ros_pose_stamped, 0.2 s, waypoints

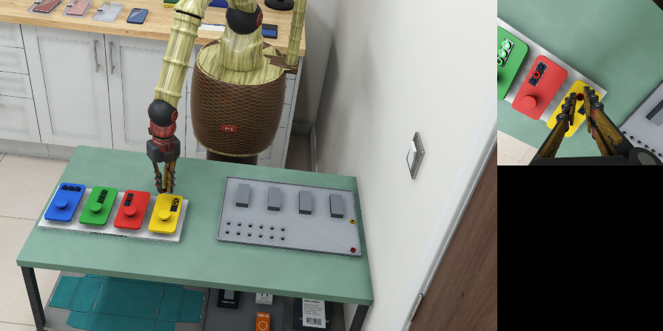R 597 -141 90, 0 1 -100, -66 75 1, 15. Base. Camera 1853 208 1220, -78 -6 -62, -14 99 9
pose: {position: {x: 0.5975, y: -0.1406, z: 0.0895}, orientation: {x: -0.354, y: 0.935, z: 0.004, w: 0.003}}
gripper: {position: 0.0151}
base: {forward: 0.0000, left: 0.0000, turn_left: 0.000}

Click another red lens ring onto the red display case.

pose: {position: {x: 0.6029, y: -0.1986, z: 0.0867}, orientation: {x: -0.292, y: 0.956, z: 0.000, w: 0.000}}
gripper: {position: 0.0000}
base: {forward: 0.0001, left: 0.0000, turn_left: 0.000}
